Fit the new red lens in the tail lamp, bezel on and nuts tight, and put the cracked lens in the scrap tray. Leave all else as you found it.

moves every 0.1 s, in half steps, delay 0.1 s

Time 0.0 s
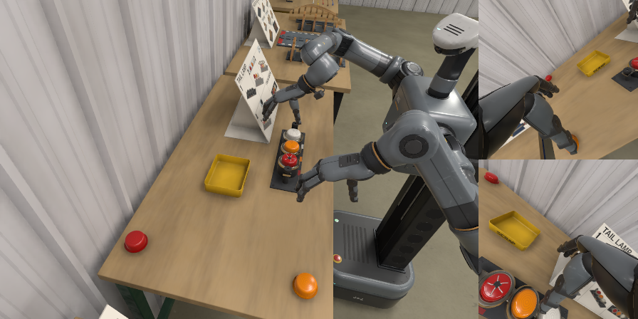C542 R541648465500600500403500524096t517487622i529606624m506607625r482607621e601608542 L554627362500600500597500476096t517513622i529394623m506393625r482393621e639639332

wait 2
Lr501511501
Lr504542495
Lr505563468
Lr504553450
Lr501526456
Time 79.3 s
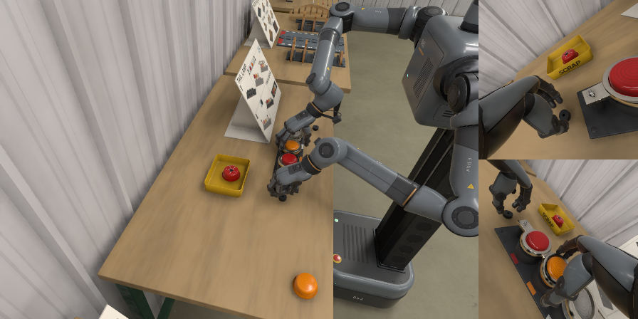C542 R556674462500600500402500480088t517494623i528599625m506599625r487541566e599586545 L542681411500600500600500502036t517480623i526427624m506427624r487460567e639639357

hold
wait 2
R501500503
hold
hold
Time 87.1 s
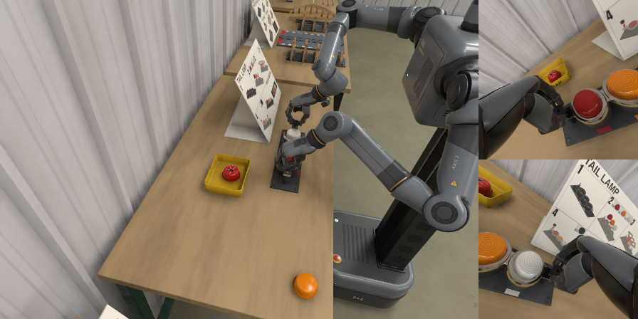C542 R562671494500600500410500543018t517529623i525564624m506563624r487542557e611588562 L547670430500600500600500491017t517469623i525435624m506435624r486458557e631641361

R501506498 L500506500
R501510498500504500500 L500510500500504500500
R500508500500522500500 L501508498500524500500
R501502498500544500500 L501504498500544500500
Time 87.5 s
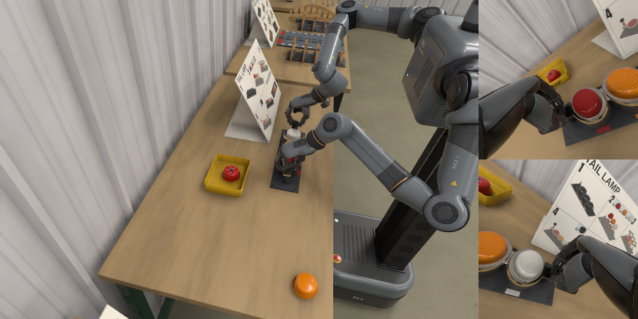C542 R562672494500600500411500546018t516529623i525564624m506563624r487542557e610589561 L547672430500600500599500487017t517469623i525435624m506435624r486458557e631640359

R501500498500558500500 L499502497500556500500
R499500497499562497500 L500502496500564500500
R499500497499564497500 L499502497500566500500
R499500497500564500500e473512454 L499502497501564498500
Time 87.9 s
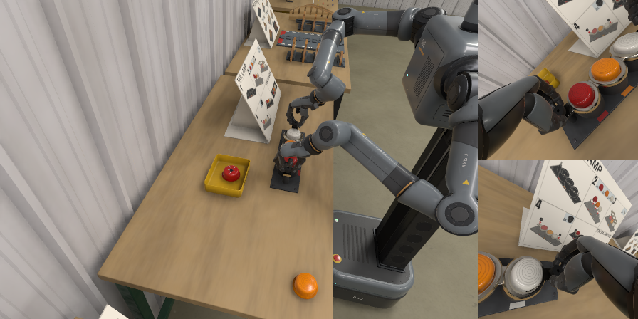C542 R562672494501600500439501579018t516530623i525564624m506564624r487542557e605596553 L547672429500600500584500446017t517469623i525435624m506435624r486458557e628629349

R501500498502560501500e470490455 L499502497501558498500
R501500498500552500500t501509497i500496499m500495498e473482459 L499502497500550500500t501491498i500505499m500504499
R499500497500534500500t500503500i500498500m500498500e482480474 L499502497500532500500t500497500i500502500m500501500
R500500500500510500500t500499500i500501500m500501500 Lt500501500i500499500m500499500
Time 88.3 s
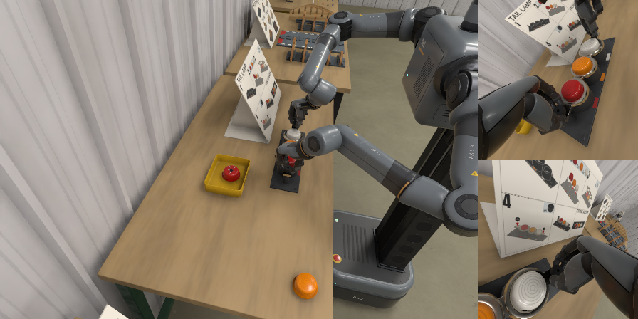C542 R562672494500600500476500597018t516530623i525565624m506564624r487542557e600593545 L547672429500600500555500417018t517469623i525435624m506436624r486458557e622619344

R501500498500474500500t500498500 L500502500501474498500t500501500i500499500m500499500
R501500498500442500500t500498500i500502500m500502500 L499502502500440500500t500502500i500498500m500498500
R502500501500418500500t500497500i500502500m500502500 L499500502500416500500t500502500i500498500m500497500
R502500501500408500500t500494500i501506500m500506500r500499501 L501498503500406500500t500506500i501494500m500494500r500501502
